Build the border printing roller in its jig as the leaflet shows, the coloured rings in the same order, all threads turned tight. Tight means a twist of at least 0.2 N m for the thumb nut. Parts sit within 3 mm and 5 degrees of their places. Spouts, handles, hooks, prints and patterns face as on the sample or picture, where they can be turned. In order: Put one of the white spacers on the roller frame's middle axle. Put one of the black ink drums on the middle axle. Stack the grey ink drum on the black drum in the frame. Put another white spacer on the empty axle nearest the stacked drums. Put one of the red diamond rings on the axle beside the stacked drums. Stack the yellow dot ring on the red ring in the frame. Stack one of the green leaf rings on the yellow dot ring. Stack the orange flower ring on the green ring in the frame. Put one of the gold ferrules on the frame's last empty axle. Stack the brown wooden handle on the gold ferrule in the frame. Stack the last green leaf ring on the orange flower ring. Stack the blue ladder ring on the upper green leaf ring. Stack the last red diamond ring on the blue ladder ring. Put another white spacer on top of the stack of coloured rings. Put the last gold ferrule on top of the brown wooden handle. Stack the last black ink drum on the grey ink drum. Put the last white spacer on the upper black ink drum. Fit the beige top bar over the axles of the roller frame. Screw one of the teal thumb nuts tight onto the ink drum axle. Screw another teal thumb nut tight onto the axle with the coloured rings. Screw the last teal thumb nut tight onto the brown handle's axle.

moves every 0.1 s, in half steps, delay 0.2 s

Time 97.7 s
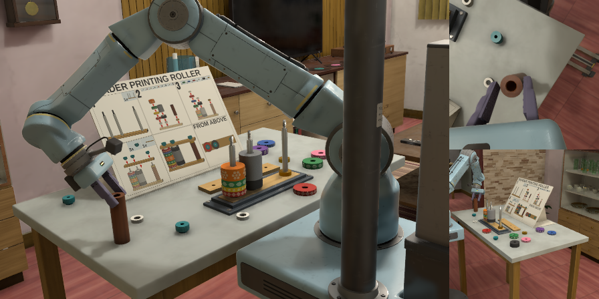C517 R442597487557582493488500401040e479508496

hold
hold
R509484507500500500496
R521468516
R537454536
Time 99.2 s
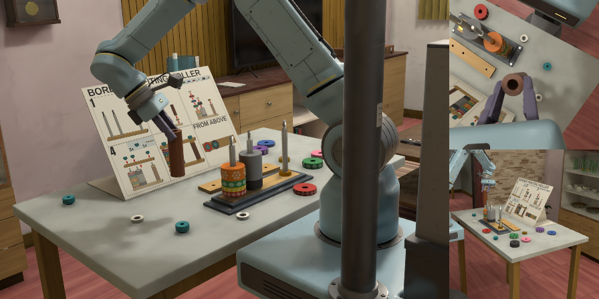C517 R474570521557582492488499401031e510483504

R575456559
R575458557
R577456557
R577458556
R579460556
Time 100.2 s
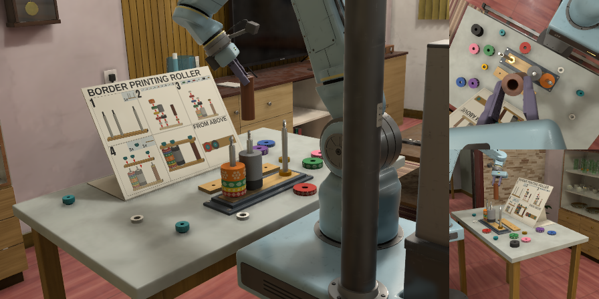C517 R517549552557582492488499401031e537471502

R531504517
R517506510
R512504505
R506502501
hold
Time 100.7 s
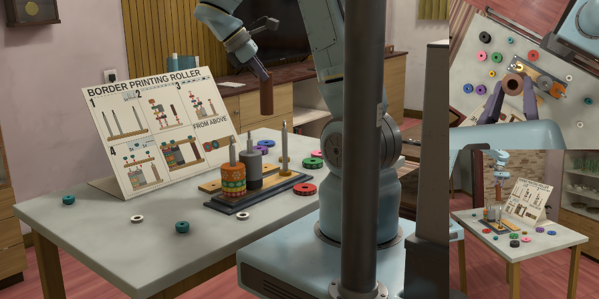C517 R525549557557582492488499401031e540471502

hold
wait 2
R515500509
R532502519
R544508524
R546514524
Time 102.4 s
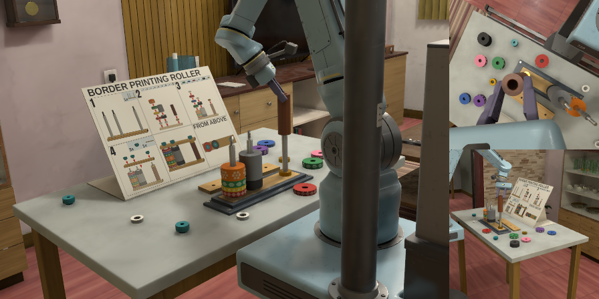C517 R536568562557582492488499401031e538475512

R500572500
R500562500e486524539
R500544500
R500528500
R500514500
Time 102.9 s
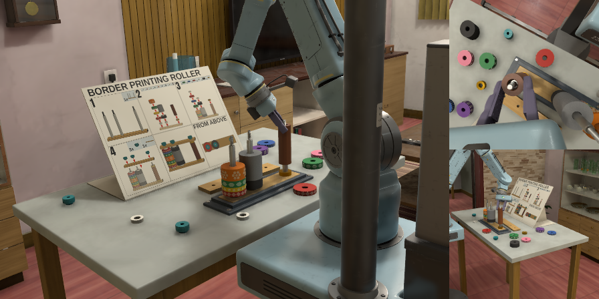C517 R536587562557582492488499401031e533481523

hold
hold
R500500500500500500514
hold
hold
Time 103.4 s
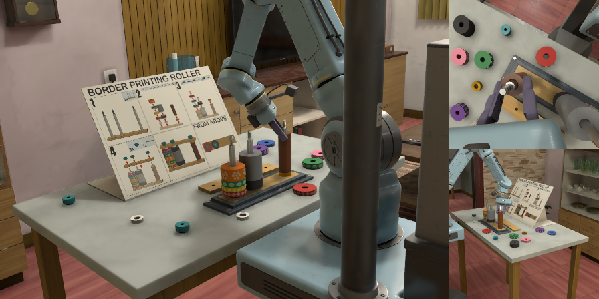C517 R536590562557582492488499401031e532482524

hold
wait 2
R499498494500500500521
R495494487
R483482492
R467472505
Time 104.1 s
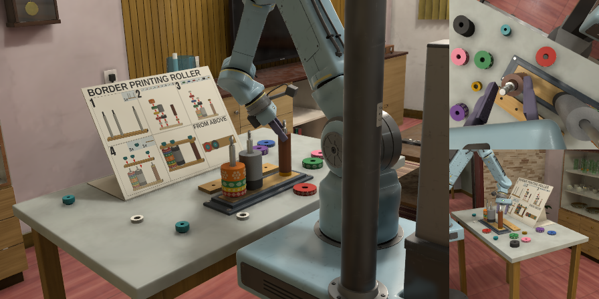C517 R536589561557582492488499401050e532482523

R462472524
R468480543
R488498565
R513518578
R542540568500500502500
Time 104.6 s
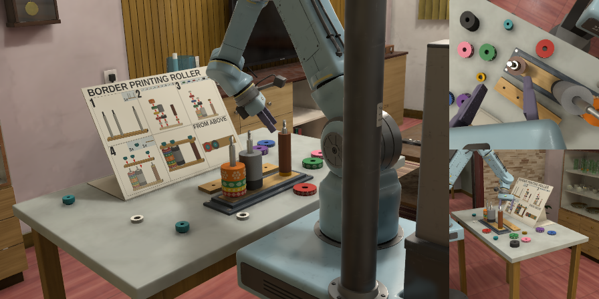C517 R528583568557582493488499401066e530484525

R564552550
R576558527
R579560513
R571554511
R553544513
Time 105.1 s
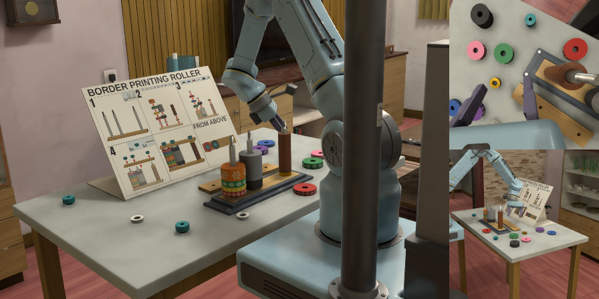C517 R543596582556582492488499401066e534492538

R535532513500500498500
R519522514
R507512511
R503508508
hold
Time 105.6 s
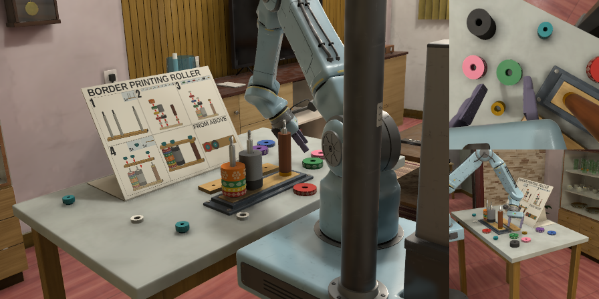C517 R553606585557582492488499401066e536497544

R500502502
hold
hold
hold
R508514499
R516530498
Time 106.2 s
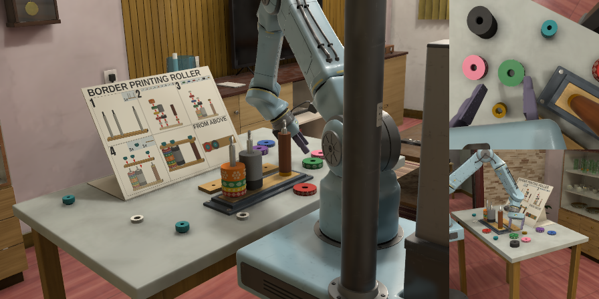C517 R554606586557582492488499401066e536497544

R520540498
R516540498
R512534497
R508524499
R504514498
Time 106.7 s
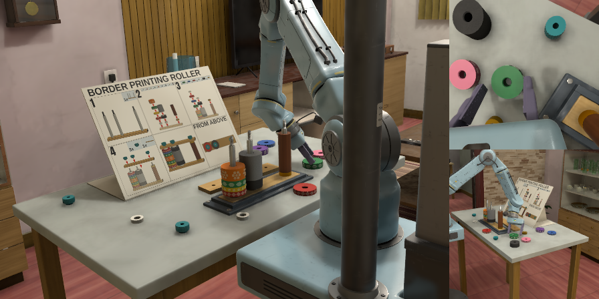C517 R558616585557582492488499401066e536503549

hold
hold
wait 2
R500500502500500500486
hold
R500500500
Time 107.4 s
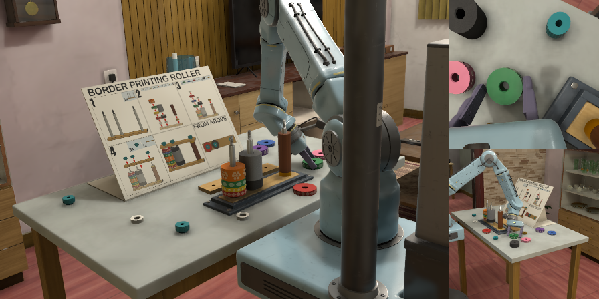C517 R558618585557582492488499401066e536504550

hold
hold
hold
R500500500500500500495
hold
hold
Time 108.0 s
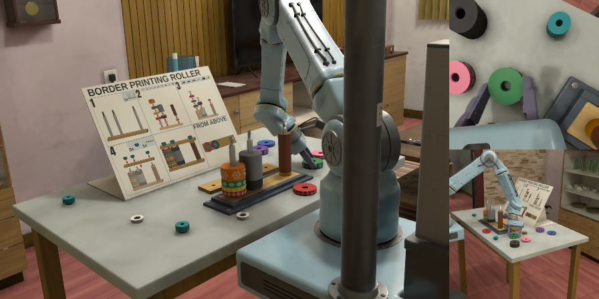C517 R558618585557582492488499401056e536504550

R492484499500498500500
R480466498500496500500
R460446494500494500500
R443436489500492500500e492458457
R429432483500490500500
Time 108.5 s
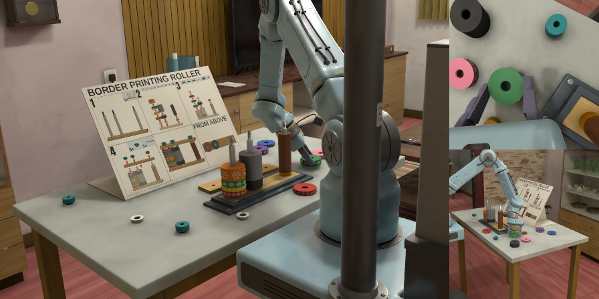C517 R555613585557582493490499401056e535499546

R426438479500488500500
R422440475500486500500
R423440469500486500500
R432442457500486500500
R441444446500484500500
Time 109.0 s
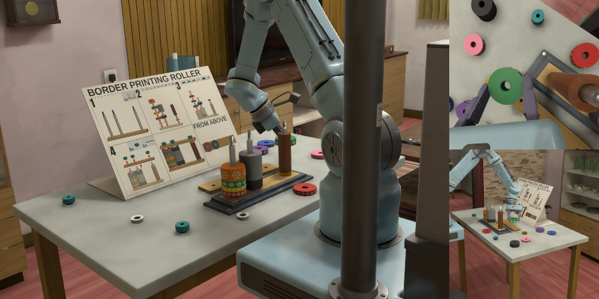C517 R535595579557582500501499400056e530488531

R454442431500484500500
R467444423498486500500
R482452416498486500500
R488456411500486500500
R493458407500488500500
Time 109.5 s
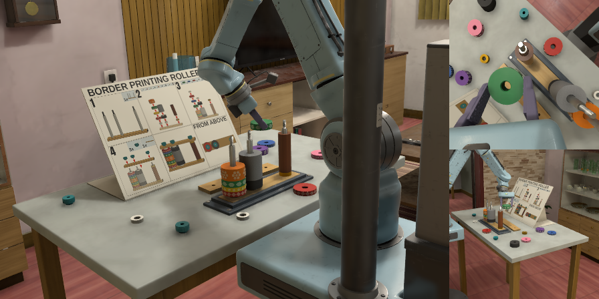C517 R523579562556582508516499401056e531477512

R492462411500490498500
R490472419500490498500
R488484431498492500500
R488494453
R491500471500498500500
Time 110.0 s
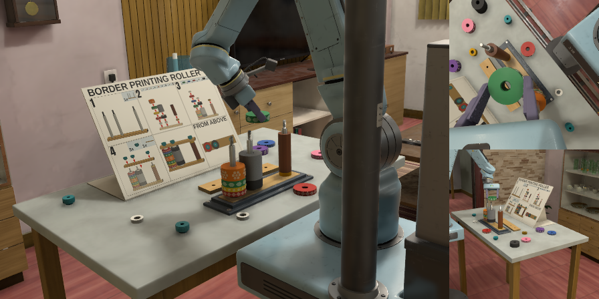C517 R520569538556582516527500404056e538469495

R492504483
R493506489
hold
hold
hold
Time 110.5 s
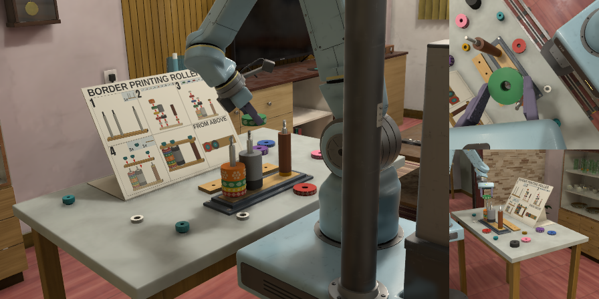C517 R518570531555582516529500404056e538469493

hold
hold
R482500496
R463502490
R447506489
R445512489
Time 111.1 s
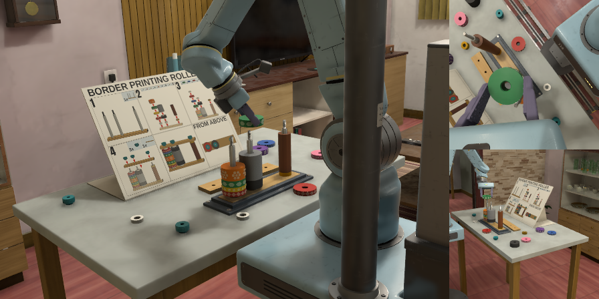C517 R514570530555582516529500404056e535470494

R457524490
R476534494
R492536499
R498536500
R500536500
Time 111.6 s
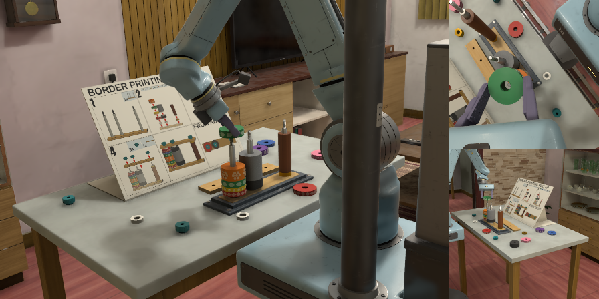C517 R505577528555582516529500404056e526474499

R500538500
R500548500
R500556500
R500546500
R500530500
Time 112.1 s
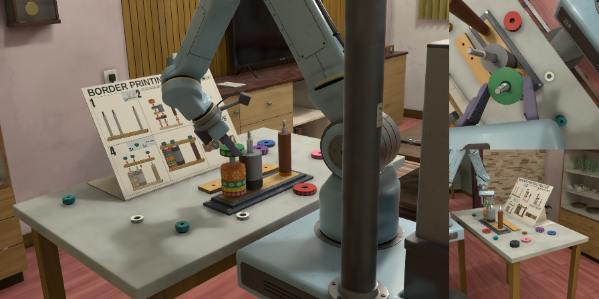C517 R505589528555582516529499404056e518479505

R500514500
hold
hold
R500500500500500500513
hold
hold
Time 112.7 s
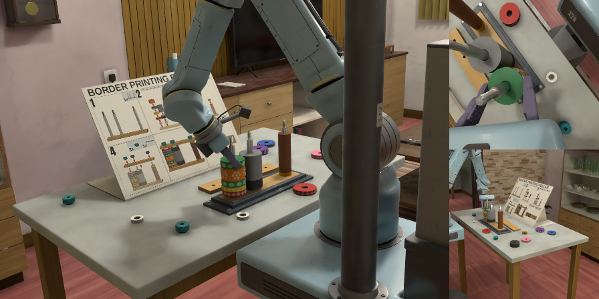C517 R505593528555582516529500404056e516481507

hold
hold
hold
R503498494
R501494488
R483486486
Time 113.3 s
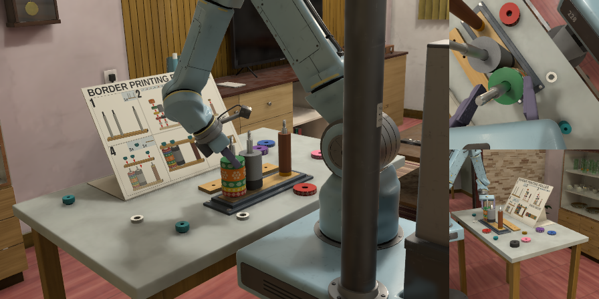C517 R505593528555582516529499404069e516481507

R465476491
R455472504498506502500
R458472524497512506500
R470482557499518508500
R484492581499524510500
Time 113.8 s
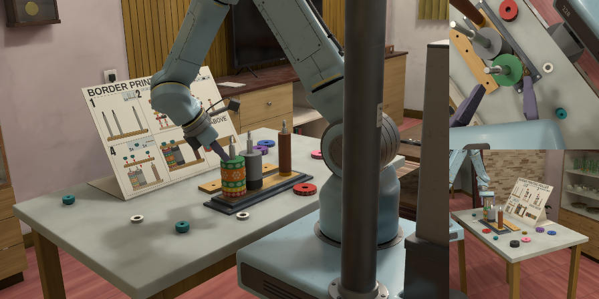C517 R496587528554583513524499403069e516480506

R497502596497530512500
R507510599499532514500
R511512599501536514500
R515514598501538514500e522526564
R517516600502538516500
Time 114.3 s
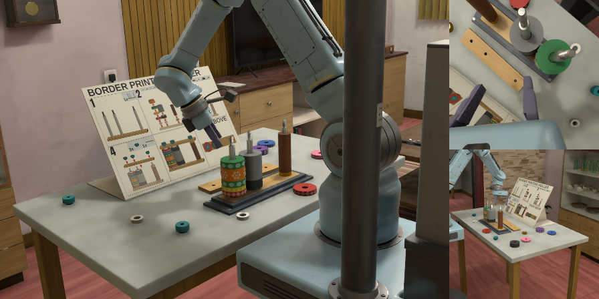C517 R495588553546589497496499400069e519485519

R519516598504538516500
R519516596506538517500
R521516598506540517500
R525516599507540515500
R527518597509540515500
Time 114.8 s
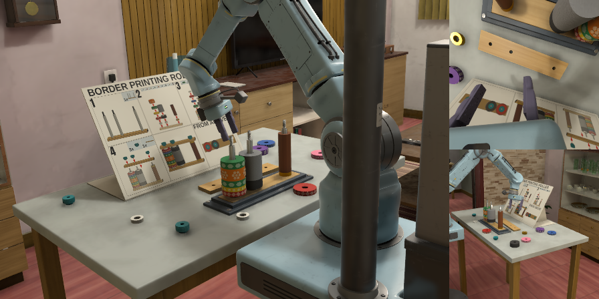C517 R500592581528595487459499409069e525494536

R531520597511540515500
R533518596511538513500
R533518594511536511500
R537520596513536511500
R539522596513536509500
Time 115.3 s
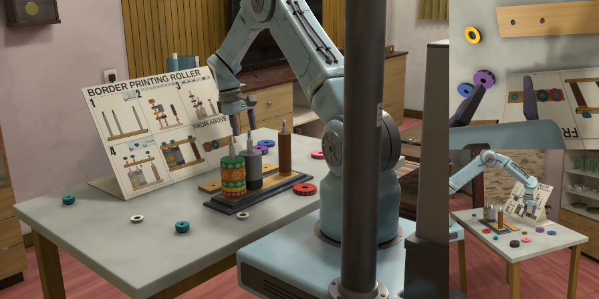C517 R508597607511599488429499430069e532505550

R537520594511534509500
R537522596511532507500
R538524592512528505500
R532524583510520505500
R526520569506514503500
